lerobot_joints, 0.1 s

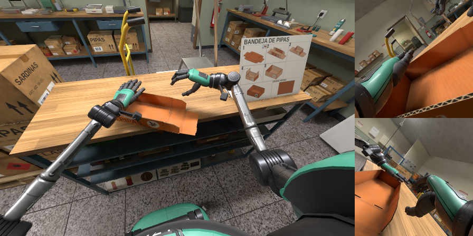R joints 31 23 0 86 96 -70 -65, 580 -163 964, 33 64 -70, 31 62 72, 59, tips 15 10 124, 21 85 126, 4 83 125, -12 85 122, -28 85 109. L joints 36 27 -42 100 9 -39 31, 618 43 886, 50 -20 -84, -77 33 -54, 30, tips 56 -104 74, 27 -144 97, 4 -153 102, -18 -145 97, -40 -123 86. Torso joints 248. Base. Camera 132 -22 1297, 63 -19 -75, -26 -96 3
{"right_j1.pos": 31.0, "right_j2.pos": 23.3, "right_j3.pos": 0.4, "right_j4.pos": 86.5, "right_j5.pos": 96.0, "right_j6.pos": -69.5, "right_j7.pos": -65.0, "right_grip.pos": 62, "right_thumb_x.pos": 15.0, "right_thumb_y.pos": 10.2, "right_thumb_z.pos": 124.3, "right_index_x.pos": 21.1, "right_index_y.pos": 85.2, "right_index_z.pos": 125.8, "right_middle_x.pos": 4.1, "right_middle_y.pos": 83.4, "right_middle_z.pos": 125.3, "right_ring_x.pos": -12.3, "right_ring_y.pos": 85.3, "right_ring_z.pos": 121.9, "right_little_x.pos": -27.7, "right_little_y.pos": 84.9, "right_little_z.pos": 109.2, "left_j1.pos": 36.0, "left_j2.pos": 27.2, "left_j3.pos": -41.7, "left_j4.pos": 99.7, "left_j5.pos": 9.0, "left_j6.pos": -38.7, "left_j7.pos": 31.5, "left_grip.pos": 31, "left_thumb_x.pos": 55.8, "left_thumb_y.pos": -104.0, "left_thumb_z.pos": 74.1, "left_index_x.pos": 26.5, "left_index_y.pos": -143.6, "left_index_z.pos": 97.0, "left_middle_x.pos": 4.4, "left_middle_y.pos": -153.5, "left_middle_z.pos": 101.6, "left_ring_x.pos": -18.0, "left_ring_y.pos": -144.8, "left_ring_z.pos": 96.9, "left_little_x.pos": -40.1, "left_little_y.pos": -122.8, "left_little_z.pos": 85.6, "t1.pos": 247.7, "forward.pos": 0.0, "left.pos": 0.0, "turn_left.pos": 0.0}

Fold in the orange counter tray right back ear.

{"right_j1.pos": 29.8, "right_j2.pos": 22.7, "right_j3.pos": 0.4, "right_j4.pos": 85.8, "right_j5.pos": 96.0, "right_j6.pos": -69.3, "right_j7.pos": -66.8, "right_grip.pos": 56, "right_thumb_x.pos": 15.0, "right_thumb_y.pos": 11.2, "right_thumb_z.pos": 124.3, "right_index_x.pos": 21.1, "right_index_y.pos": 84.2, "right_index_z.pos": 125.8, "right_middle_x.pos": 4.1, "right_middle_y.pos": 82.4, "right_middle_z.pos": 125.3, "right_ring_x.pos": -12.3, "right_ring_y.pos": 83.2, "right_ring_z.pos": 121.9, "right_little_x.pos": -27.6, "right_little_y.pos": 84.6, "right_little_z.pos": 109.3, "left_j1.pos": 30.8, "left_j2.pos": 27.5, "left_j3.pos": -41.1, "left_j4.pos": 105.4, "left_j5.pos": 4.7, "left_j6.pos": -41.0, "left_j7.pos": 33.2, "left_grip.pos": 31, "left_thumb_x.pos": 55.8, "left_thumb_y.pos": -104.0, "left_thumb_z.pos": 74.1, "left_index_x.pos": 26.5, "left_index_y.pos": -143.0, "left_index_z.pos": 97.6, "left_middle_x.pos": 4.4, "left_middle_y.pos": -153.5, "left_middle_z.pos": 101.6, "left_ring_x.pos": -18.0, "left_ring_y.pos": -145.5, "left_ring_z.pos": 96.7, "left_little_x.pos": -40.0, "left_little_y.pos": -122.7, "left_little_z.pos": 85.6, "t1.pos": 247.8, "forward.pos": 0.0, "left.pos": 0.0, "turn_left.pos": 0.0}
